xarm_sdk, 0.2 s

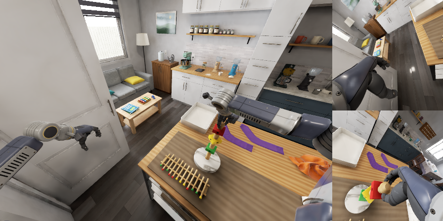R 568 -312 1273, 0 -1 -100, 54 -84 0, 31, tips 13 23 124, 24 69 125, 6 68 125, -10 42 56, -22 42 51. L 496 400 1213, 2 3 -100, -98 20 -1, 74, tips 15 -2 124, 24 -91 125, 7 -91 126, -10 -40 66, -21 -39 60. Base. Head 0 37. Camera 120 0 1710, 80 0 -61, 0 -100 0
right.set_servo_cartesian([567.6, -312.3, 1272.8, 179.8, 0.2, 32.5])
right.set_gripper_position(270)
right.move_thumb(13.1, 22.7, 124.1)
right.move_index(24.2, 68.9, 125.1)
right.move_middle(6.2, 67.6, 125.1)
right.move_ring(-10.1, 42.4, 55.8)
right.move_little(-21.8, 41.6, 51.0)
left.set_servo_cartesian([495.7, 400.2, 1212.6, -179.2, 1.8, -101.6])
left.set_gripper_position(659)
left.move_thumb(15.1, -1.9, 124.2)
left.move_index(24.2, -91.4, 125.3)
left.move_middle(6.7, -91.1, 125.5)
left.move_ring(-9.5, -39.9, 65.8)
left.move_little(-21.4, -38.9, 59.7)
base.move(0.0, 0.0, 0.0)
head.move(0.0, 37.2)

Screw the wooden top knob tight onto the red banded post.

right.set_servo_cartesian([569.0, -311.3, 1273.1, 179.8, 0.3, 33.1])
right.set_gripper_position(138)
right.move_thumb(17.5, 34.7, 121.6)
right.move_index(23.1, 62.9, 123.6)
right.move_middle(6.2, 62.8, 123.4)
right.move_ring(-10.1, 43.4, 55.3)
right.move_little(-21.3, 41.2, 51.2)
left.set_servo_cartesian([495.9, 400.2, 1212.3, -179.2, 1.8, -101.6])
left.set_gripper_position(655)
left.move_thumb(15.2, -1.5, 124.2)
left.move_index(24.2, -91.6, 125.3)
left.move_middle(6.6, -91.3, 125.5)
left.move_ring(-9.6, -39.8, 65.8)
left.move_little(-21.6, -38.9, 59.3)
base.move(0.1, 0.0, 0.0)
